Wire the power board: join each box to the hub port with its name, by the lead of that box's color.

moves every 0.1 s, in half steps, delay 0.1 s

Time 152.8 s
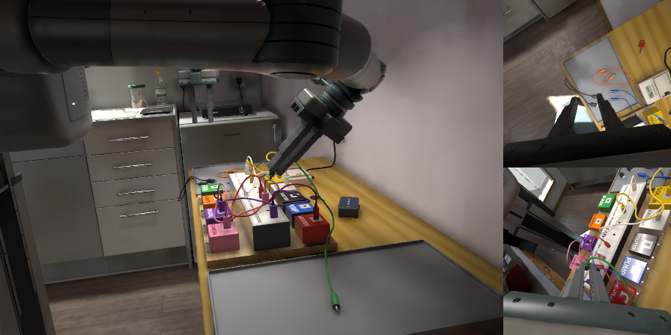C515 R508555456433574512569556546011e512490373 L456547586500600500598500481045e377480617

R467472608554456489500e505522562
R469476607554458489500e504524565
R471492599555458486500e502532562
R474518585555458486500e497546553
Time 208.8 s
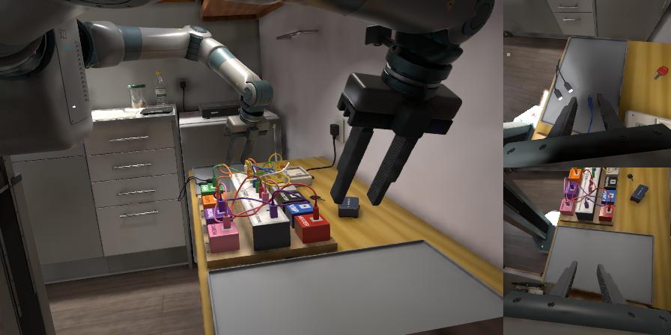C515 R533547381476590536596518521046e478474311 L482581564468586540585507553046e453481594

L498532501
hold
hold
hold
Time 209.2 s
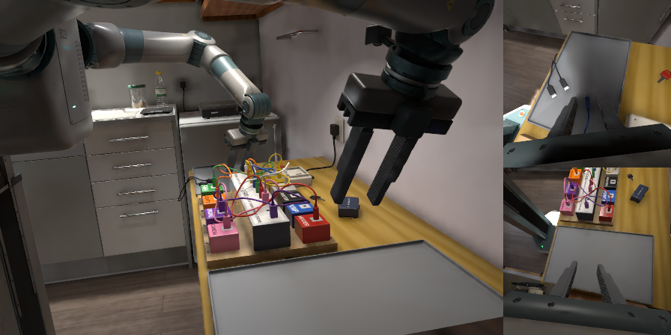C515 R533547381476590536596518521046e478474311 L482587564470585544583500556046e456486591

hold
L499514498501502502476
L498530497504502502500
L498540497
L499536498
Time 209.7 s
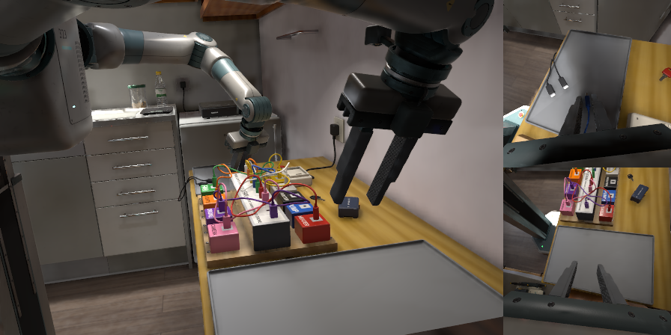C515 R533547381476590536596518521046e478474311 L482590564470584545583500556022e457487590

L498524501
hold
L498504501
hold
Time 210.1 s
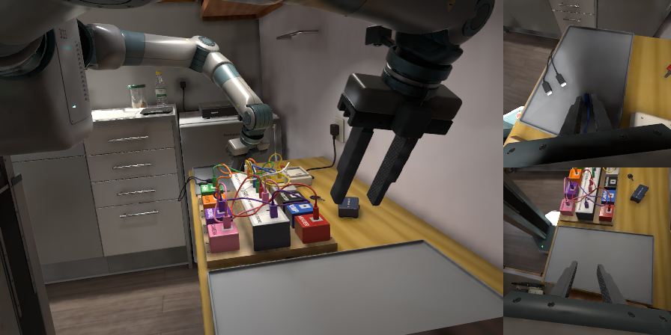C515 R533547381476590536596518521046e478474311 L482594564470584546583500555022e459490589

L498500501500500500478
hold
hold
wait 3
L500468500497502499500
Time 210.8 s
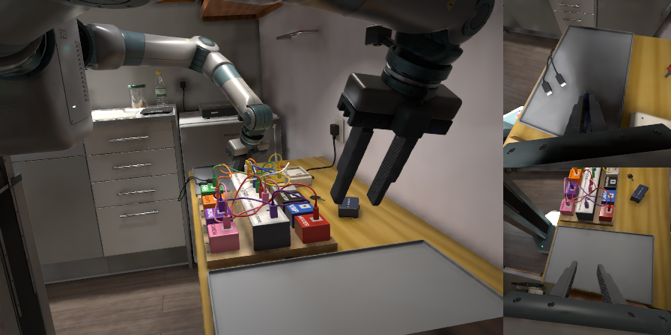C515 R533547381476590536596518521046e478474311 L482594564469583546583500555011e459490589

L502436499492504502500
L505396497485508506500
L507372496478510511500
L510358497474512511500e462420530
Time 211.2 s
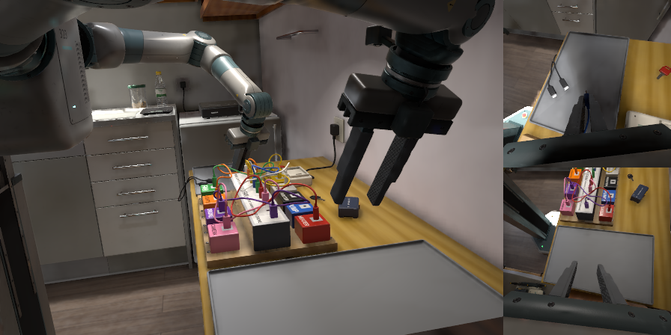C515 R533547381476590536596518521046e478474311 L483584563469585543585504553011e456486591

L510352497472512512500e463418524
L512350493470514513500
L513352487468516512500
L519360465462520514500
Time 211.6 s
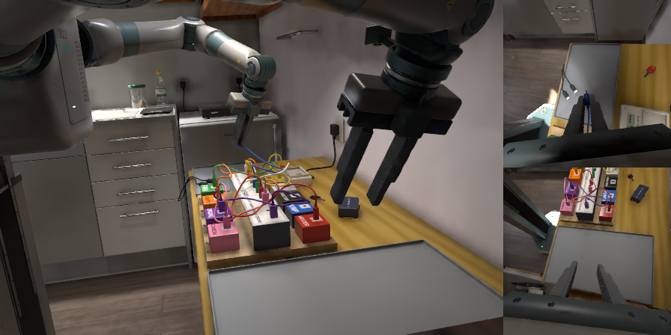C515 R533547381476590536596518521046e478474311 L485560562467589531588517545012e449473596

L525374441454524513500
L533404403447528513500
L540436376443530513500e545496466
L542468356440530513500e563510453
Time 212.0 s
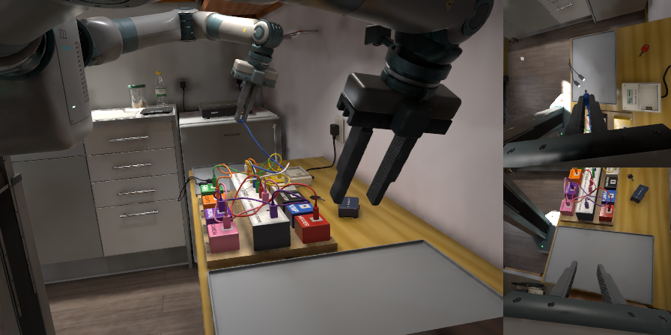C515 R533547381476590536596518521046e478474311 L490541552463592512591532526011e447465597

L542486349439530511500
L545494345438530505500
L542498344438528502500
L542498344439528499500
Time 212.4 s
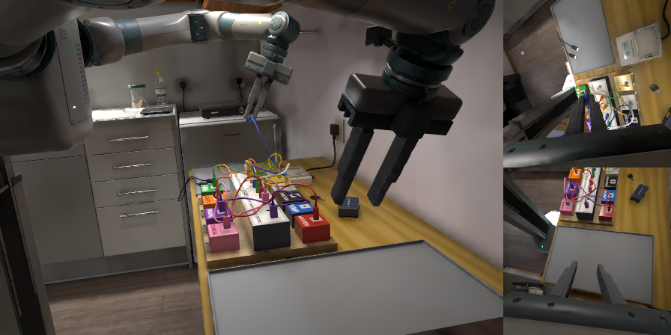C515 R533547381476590536596518521046e478474311 L497539528458590489591542498011e457468589

L545500345438526498500e563556441
L549504347437526496500
L555510351436524494500
L564518357437524491500
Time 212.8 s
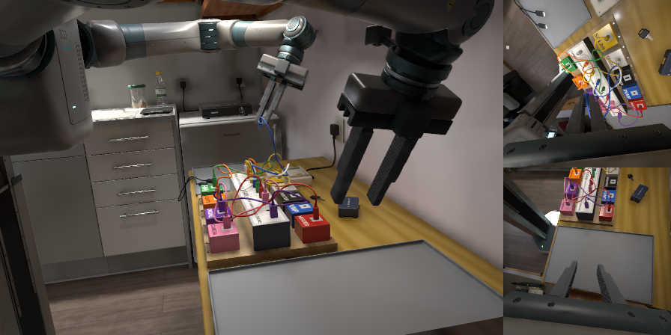C515 R533547381476590536596518521046e478474311 L505539503455583466588536470011e467476581

L570526365438522490500
L577534372439520488500e556590406
L578546381443518487500
L570568400450514486500
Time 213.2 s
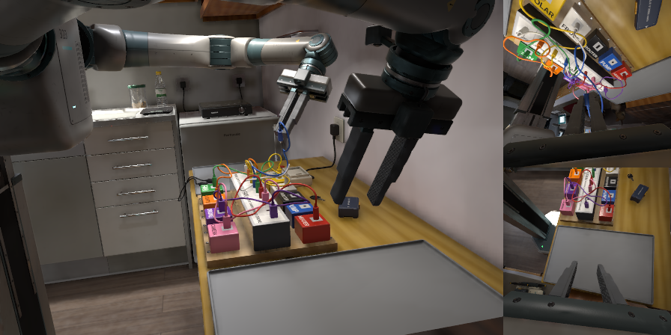C515 R533547381476590536596518521046e478474311 L517543481453569445584518449011e476490568

L557596419461510489500
L536622451474504492500
L518636475
L505628492
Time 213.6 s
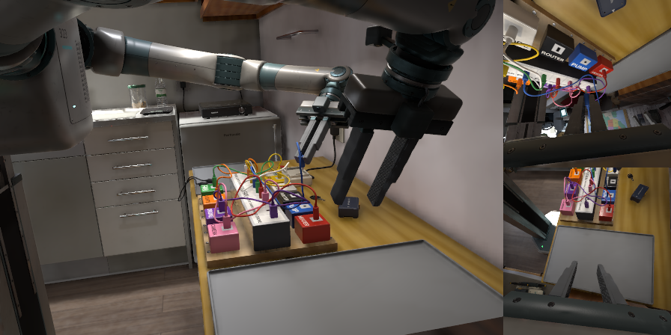C515 R533547381476590536596518521046e478474311 L526558468452558434582502442011e482505553

L498606501
L497568502501500497500
hold
hold
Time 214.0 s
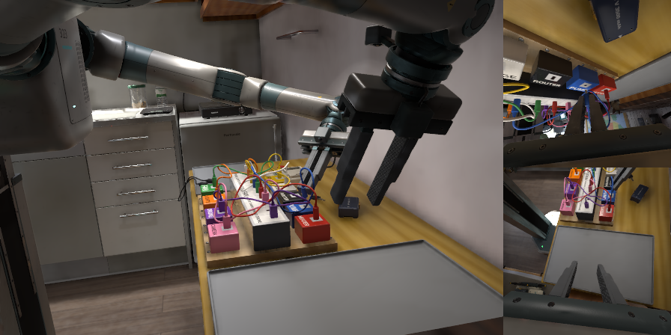C515 R533547381476590536596518521046e478474311 L526574468453558433582500443011e481515547

hold
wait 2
L498498501497500502500
L498500501491500505500
L498500501489500509500
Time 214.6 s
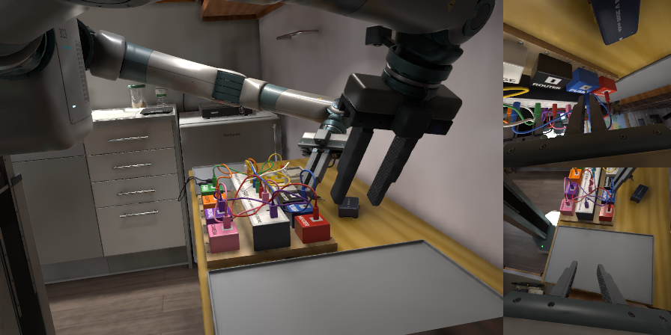C515 R533547381476590536596518521046e478474311 L527575468453558433582500443011e481517546

L496500500487500510500
L496498500487500510500
L497498502486500508500
L496498500486500508500
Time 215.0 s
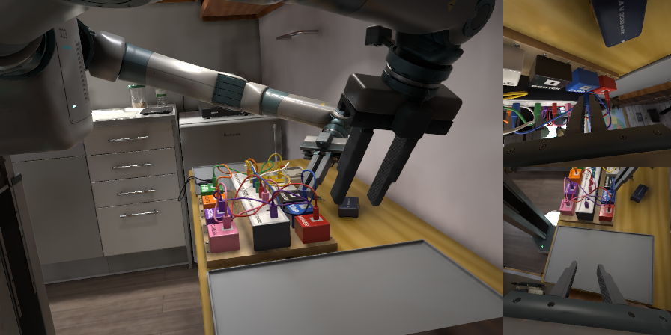C515 R533547381476590536596518521046e478474311 L527575468451551430582500443011e482519543

L496500500486500508500
L496500500486500508500
L498500501487500510500
L498500501487500510500
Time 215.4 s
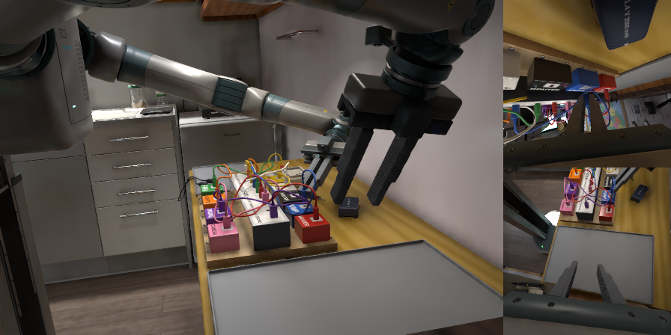C515 R533547381476590536596518521046e478474311 L527576468448543426582500443011e482522539

L496500500489502509500
L496498500491500505500
hold
hold
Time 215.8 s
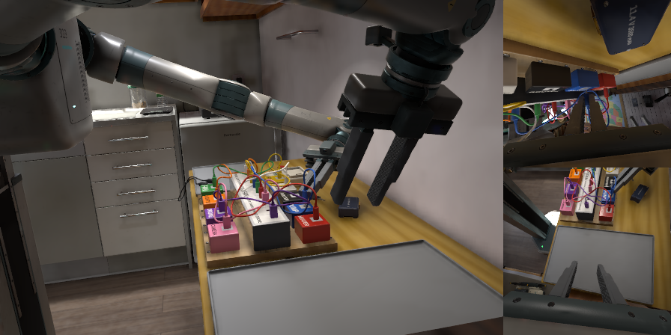C515 R533547381476590536596518521046e478474311 L527576468446536424582500442011e483524531

hold
hold
hold
L493496500
L491496501
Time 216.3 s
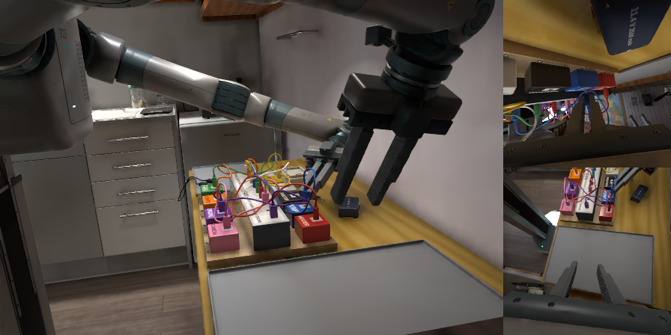C515 R533547381476590536596518521046e478474311 L527576468446535423582500443011e483524531

hold
hold
hold
hold
